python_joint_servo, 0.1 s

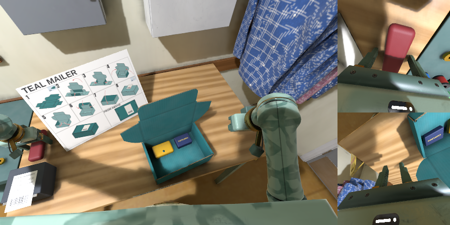R joints 3 10 -2 132 63 -141 62, 378 -258 973, 37 0 -93, -1 100 0, 31. L joints 51 63 -84 62 100 -52 28, 418 556 817, 13 4 -99, -26 97 1, 82. Torso joints 429. Base. Camera 111 -3 1456, 58 -3 -82, -5 -100 0
right.servo_j([0.045, 0.170, -0.029, 2.310, 1.105, -2.456, 1.085])
right.gripper.move(0.031)
left.servo_j([0.886, 1.108, -1.474, 1.075, 1.744, -0.909, 0.490])
left.gripper.move(0.082)
torso.move(0.429)
base.move(0.000, 0.000, 0.000)

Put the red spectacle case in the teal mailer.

right.servo_j([0.045, 0.170, -0.029, 2.309, 1.104, -2.455, 1.084])
left.servo_j([0.884, 1.104, -1.473, 1.068, 1.743, -0.905, 0.487])
